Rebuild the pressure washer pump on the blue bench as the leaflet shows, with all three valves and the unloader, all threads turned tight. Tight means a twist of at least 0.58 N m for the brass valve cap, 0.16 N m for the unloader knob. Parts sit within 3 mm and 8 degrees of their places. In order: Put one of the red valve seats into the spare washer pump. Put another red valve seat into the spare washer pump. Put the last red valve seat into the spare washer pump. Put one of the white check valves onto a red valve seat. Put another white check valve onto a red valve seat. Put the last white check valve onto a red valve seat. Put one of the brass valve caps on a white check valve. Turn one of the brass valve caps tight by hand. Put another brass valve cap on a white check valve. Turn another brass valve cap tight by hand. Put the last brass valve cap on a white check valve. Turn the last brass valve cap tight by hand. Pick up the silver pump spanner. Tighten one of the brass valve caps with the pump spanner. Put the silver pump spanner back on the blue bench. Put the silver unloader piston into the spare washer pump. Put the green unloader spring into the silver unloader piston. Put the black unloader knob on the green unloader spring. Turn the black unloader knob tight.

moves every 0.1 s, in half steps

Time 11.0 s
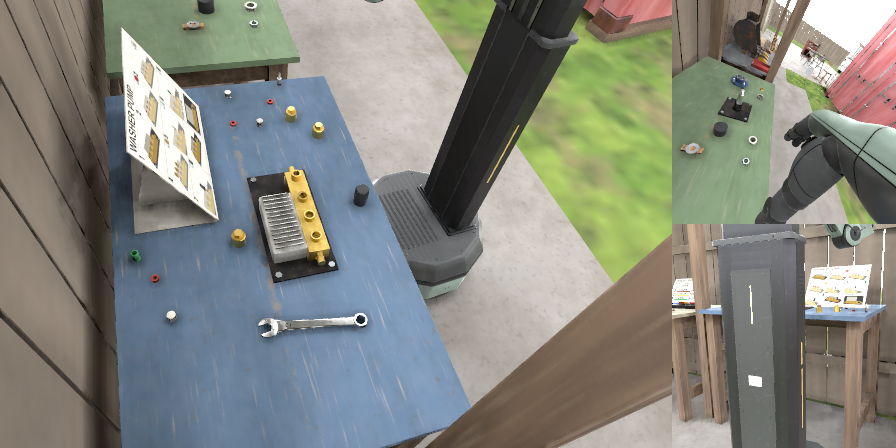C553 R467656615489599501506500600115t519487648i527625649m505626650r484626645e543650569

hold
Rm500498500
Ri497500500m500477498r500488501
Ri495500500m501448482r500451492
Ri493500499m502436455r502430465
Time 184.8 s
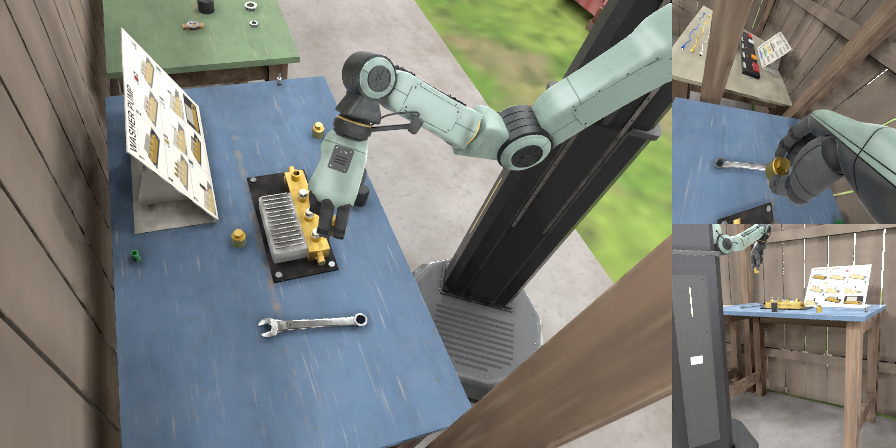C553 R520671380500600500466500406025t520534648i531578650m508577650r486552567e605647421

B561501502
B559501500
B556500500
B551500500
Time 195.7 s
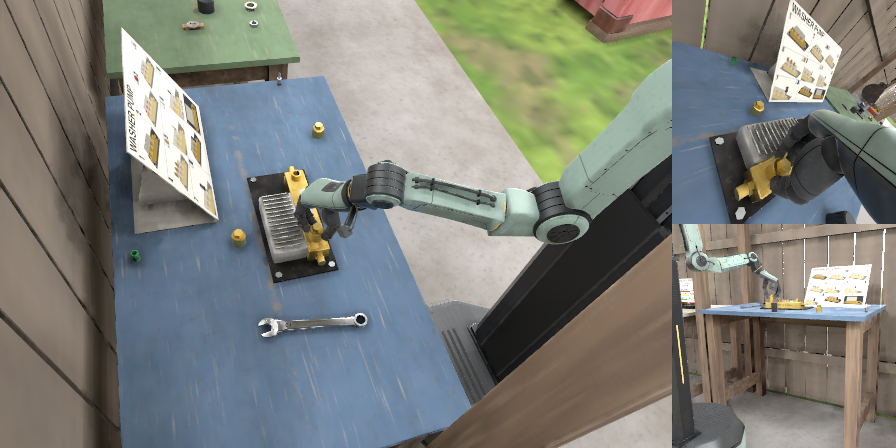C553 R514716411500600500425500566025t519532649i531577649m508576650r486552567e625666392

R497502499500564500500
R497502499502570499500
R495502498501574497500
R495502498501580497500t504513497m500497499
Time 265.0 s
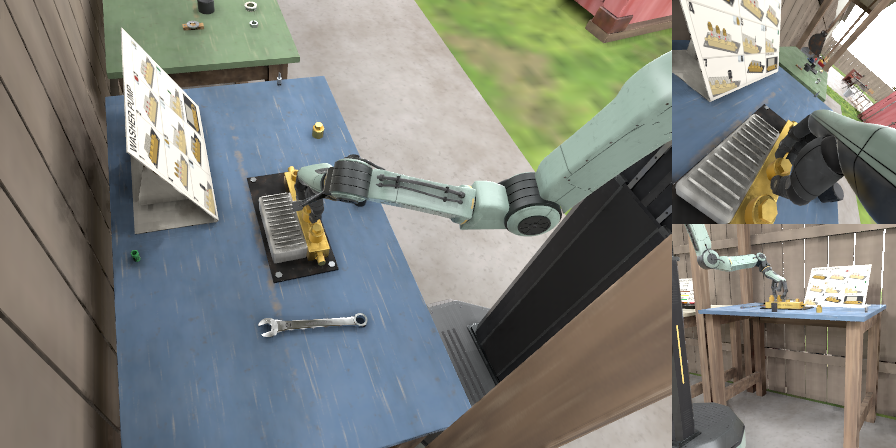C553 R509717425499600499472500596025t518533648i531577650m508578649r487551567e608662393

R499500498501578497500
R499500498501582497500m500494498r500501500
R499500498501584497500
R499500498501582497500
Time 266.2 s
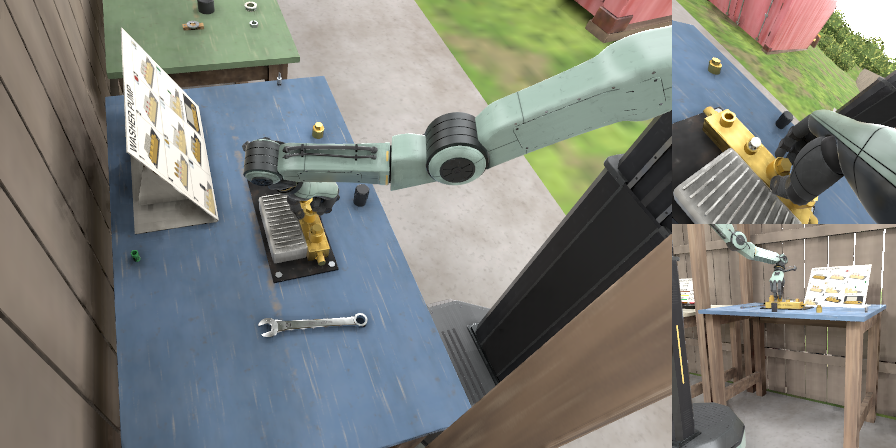C553 R509717425500600500587500550027t519533649i531579650m508579649r487552567e567636398

R502500499500470500500t500499500i500501500m500501500
R500500500500446500500t500497500i500502500m500503500
R500500500500434500500t500496500i500504500m500504500
R502500499500428500500t500497500
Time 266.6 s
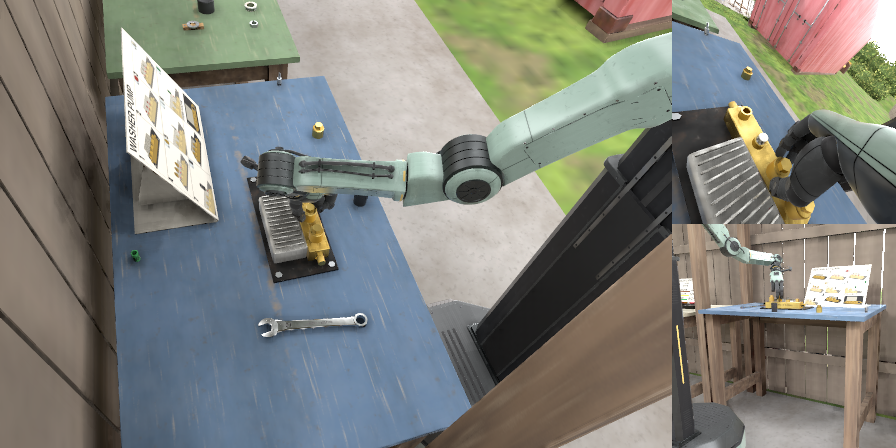C553 R509717424500600500564500577033t519530648i531582650m508582649r487552567e578646395

R502500499501422502500m500501500r500498504
R500502500501418502500m500501500r500499506
R500502500501416502500r500499506
R500500500501416502500t501500500m501501501r500499507
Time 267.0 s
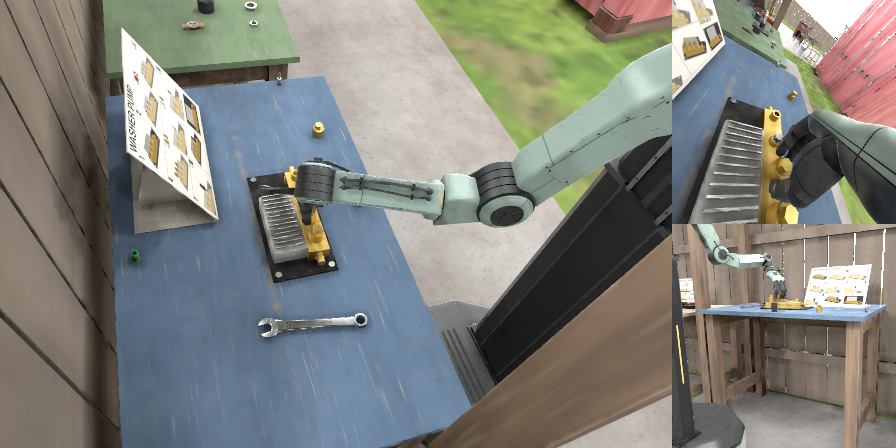C553 R509717424500600499516501599036t519528648i531584650m508583649r487550572e597657393

R503500501501420502500r500499506
R503500501501424502500r500499505
R500500500501428502500
R500500500501432502500
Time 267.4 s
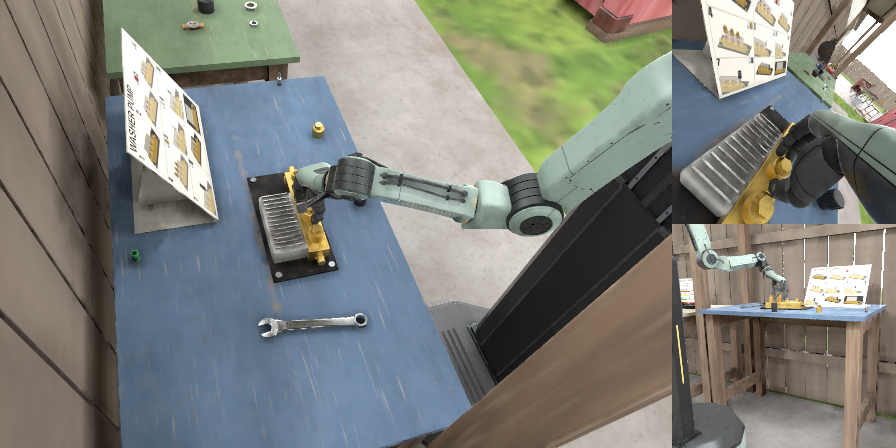C553 R509717424501600500451501587037t519528648i531584650m509584650r487549579e613664394

R501502502499438503500
R501502502499440503500
R498500501499442503500
R498500501498444501500
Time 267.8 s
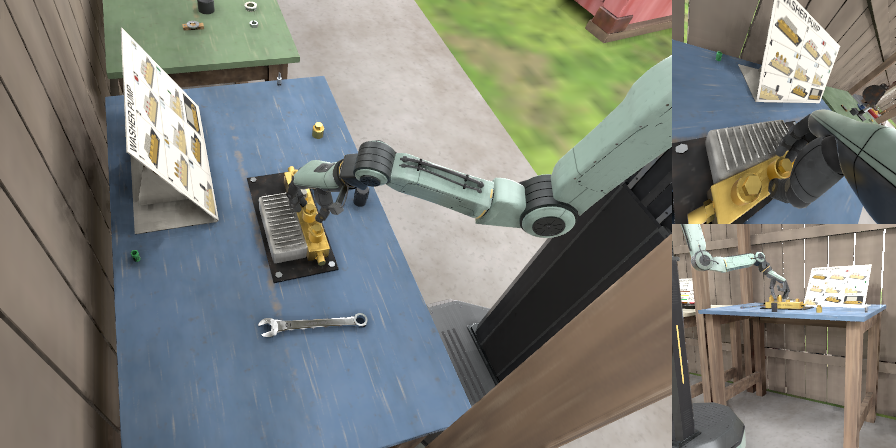C553 R509717424500600500417500556037t519528648i531584650m509584650r487549580e621665396

R498500501498446501500
R500500500498446501500
R500500500498446501500
R501500502498446501500
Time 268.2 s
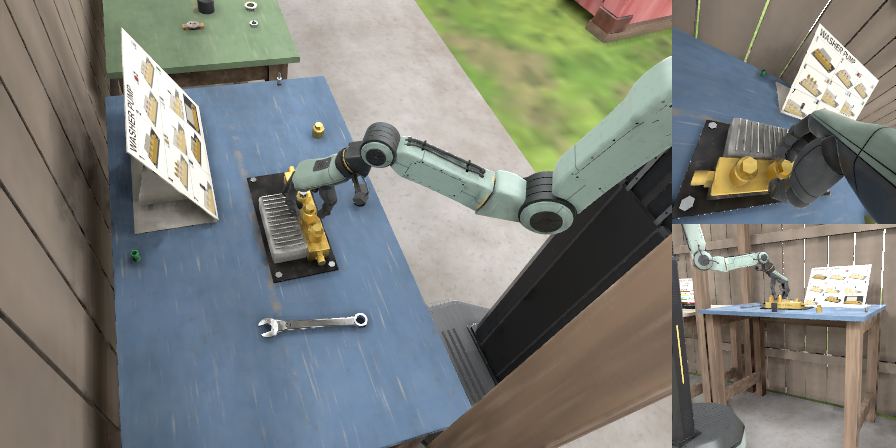C553 R509717424500600500401500517037t519528648i531584650m509584650r487549580e621665398

R501500502498446501500
R498500501500444500500
R500502500500440500500
R498500501497438499500
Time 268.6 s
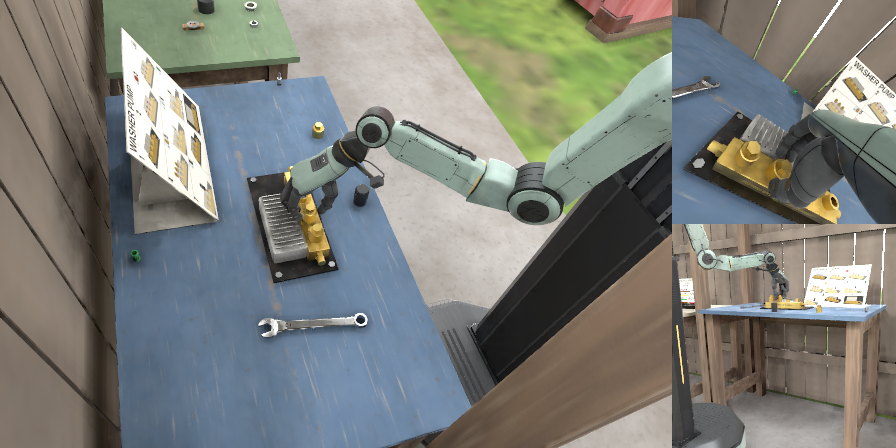C553 R509717424500600501404500474037t520528648i531584650m509584650r487549580e616664403

R500500500497434499500
R500498500499428498500
R499500503499424498500
R498500501499420498500
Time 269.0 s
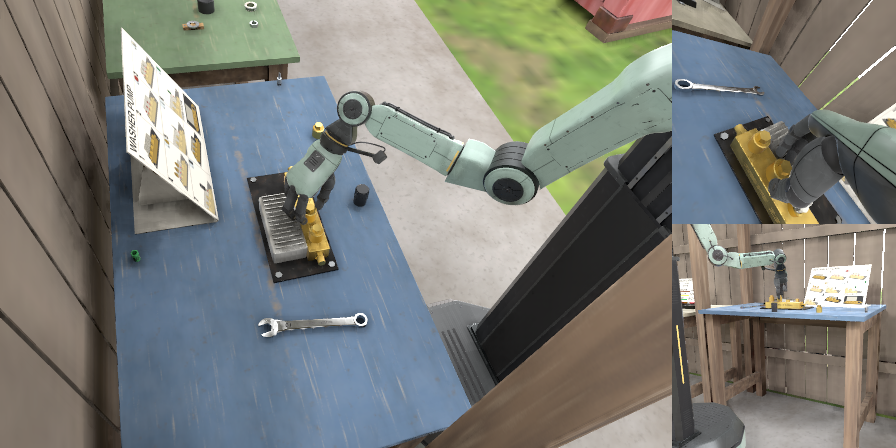C553 R509717424500600500426500433037t520528648i531584650m509584650r487549580e603658411

R500500500499418498500
R500498500499420498500
R500498500499424498500
R500498500501426497500i500499500m500499500
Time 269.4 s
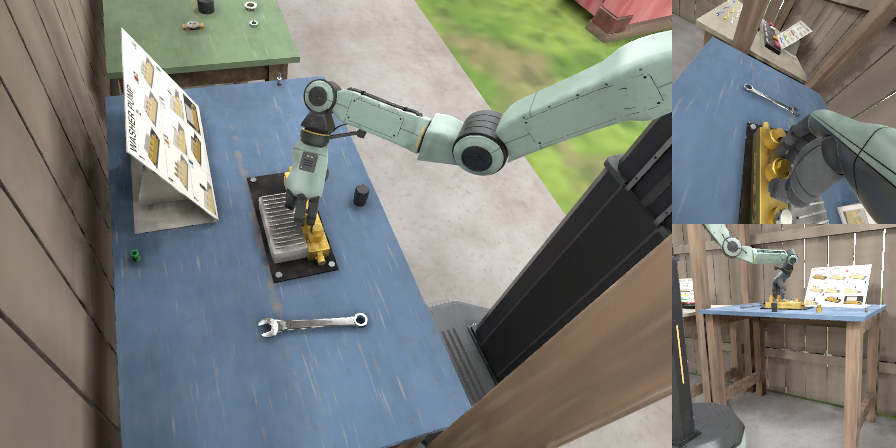C553 R509717424499600500477500403037t520528648i531584650m509584650r487549580e586647419

R500496500501448497500t500503500i500495500m500496500
R500496500501482497500t500504500i500494500m500494500
R502500499501502497500t500504500i500494500m500494500
R502498499500508500500t500499500i500495500m500494500
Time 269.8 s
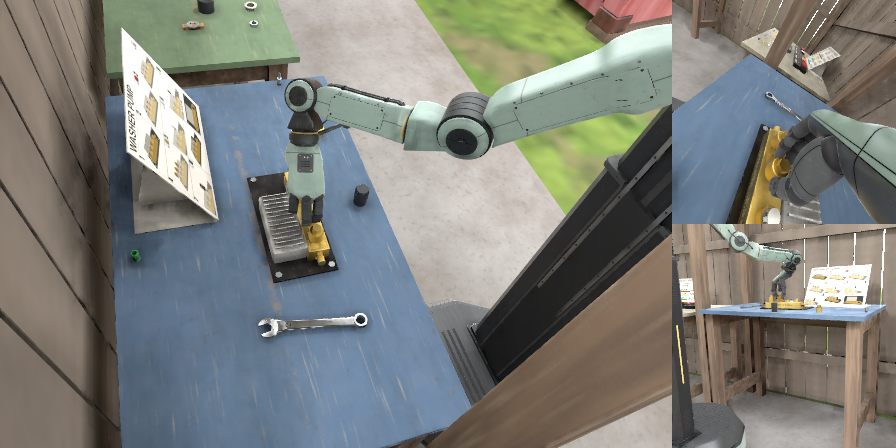C553 R509717424500600500506500400029t519531649i531578650m509579650r487549580e578641420

R502500499500510500500t500503499i500498499m500499499
R500500500500510500500t501508498i499497498m499498498r500500497
R500500500500526500500t502514497i499496498m499497498r500500496
R500500500500554500500i499495499
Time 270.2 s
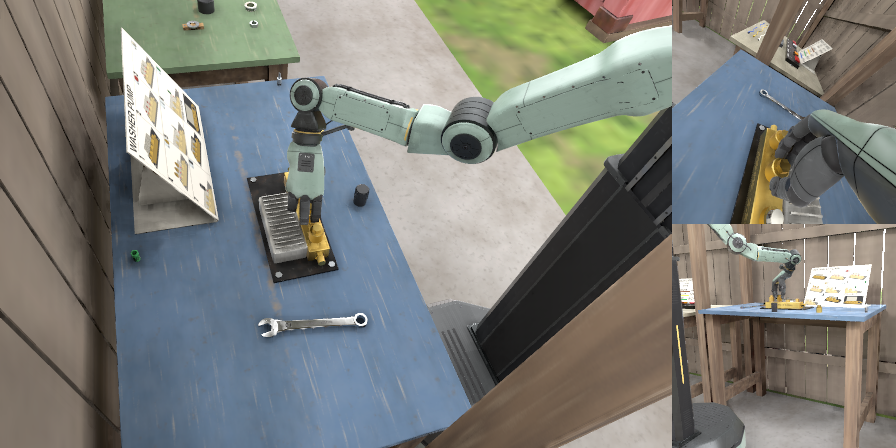C553 R509717425500600500494500400026t519532648i531577649m508576649r487549577e582644420

R502500499500572500500i499494499m500497499r500500497
R501500497500578500500r500500497
R501500497500582500500r500500497
R501500497501582502500r500501497
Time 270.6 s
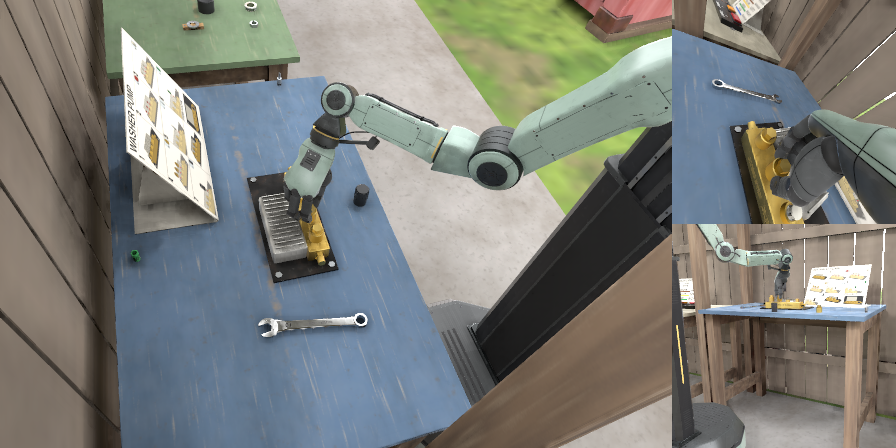C553 R509717425501600500447501415025t519532648i531577650m508576649r487549574e599656413

R501500497499576503500r500501497
R501500497501572502500
R501500497501570502500r500501497
R500500496501564502500
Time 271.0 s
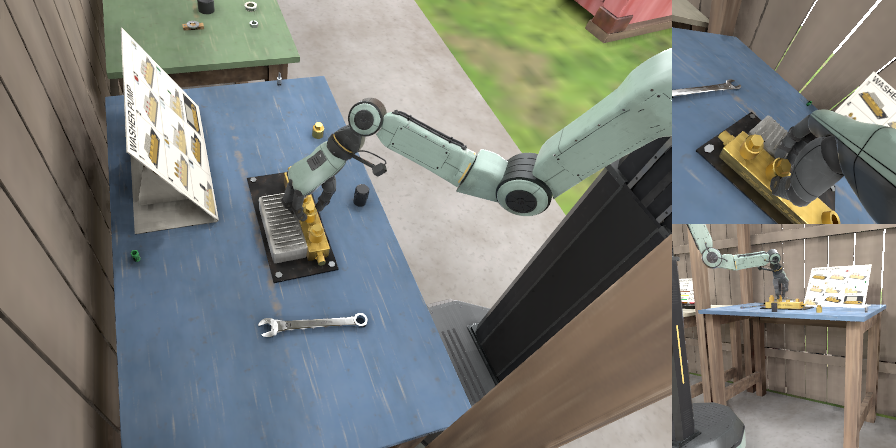C553 R509717425501600499407500464025t518532648i531577650m508576649r487550570e613663405

R500500496500560500500
R500500496500560500500r500501498
R501500497503558501500
R499500498503554501500
